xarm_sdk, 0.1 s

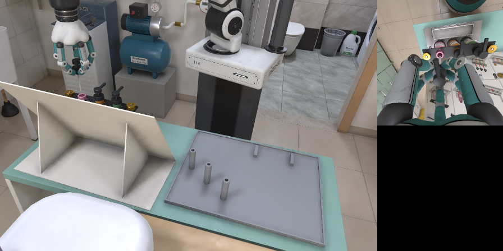R 576 -244 215, 1 0 -100, 74 67 0, 23, tips 0 -22 144, 18 -7 145, 11 14 144, -11 14 144, -18 -8 145. Base. Camera 1134 447 634, -71 -38 -60, -50 86 5
arm.set_servo_cartesian([576.4, -244.4, 214.8, 179.8, 0.2, 132.4])
arm.set_gripper_position(122)
arm.move_thumb(0.0, -22.4, 143.9)
arm.move_index(18.3, -7.1, 145.0)
arm.move_middle(10.9, 14.4, 144.3)
arm.move_ring(-10.9, 14.0, 144.4)
arm.move_little(-18.1, -7.7, 144.8)
base.move(0.0, 0.0, 0.0)

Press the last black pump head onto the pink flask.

arm.set_servo_cartesian([576.4, -243.5, 197.0, 179.8, 0.2, 132.4])
arm.set_gripper_position(42)
arm.move_thumb(0.0, 0.9, 129.5)
arm.move_index(-19.7, 6.9, 111.9)
arm.move_middle(-11.8, -14.4, 114.4)
arm.move_ring(11.2, -15.0, 114.7)
arm.move_little(20.9, 2.2, 111.8)
